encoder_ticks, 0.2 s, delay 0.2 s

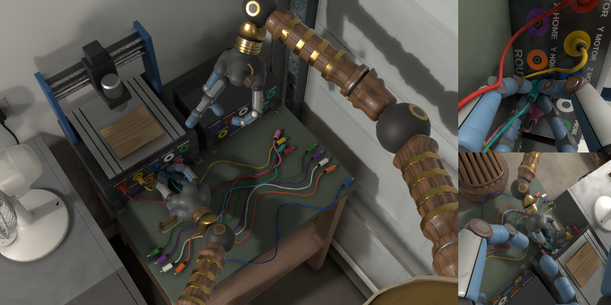R joints 35 74 -63 57 100 -106 12, 793 -240 1162, -27 55 -79, 95 27 -14, 32, tips 0 -26 163, 146 0 158, 0 26 163, -146 0 157. L joints 1 39 -72 56 -46 -51 -35, 898 -91 864, 97 -1 -25, 18 71 68, 20, tips 0 20 179, 20 0 179, 0 -19 179, -20 0 179. Torso joints 451. Base. Camera 157 167 2301, 42 -27 -87, -58 -81 -3
2446,2890,1329,2692,3182,837,2179,32,0,-26,163,146,0,158,0,26,163,-146,0,157,2064,2487,1228,2682,1522,1466,1648,20,0,20,179,20,0,179,0,-19,179,-20,0,179,451,0,0,2048

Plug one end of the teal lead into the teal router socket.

2445,2890,1329,2691,3182,837,2179,32,0,-26,163,146,0,158,0,26,163,-146,0,157,2066,2485,1227,2685,1523,1466,1645,15,0,16,178,16,0,179,0,-16,179,-15,0,178,451,-1,0,2048
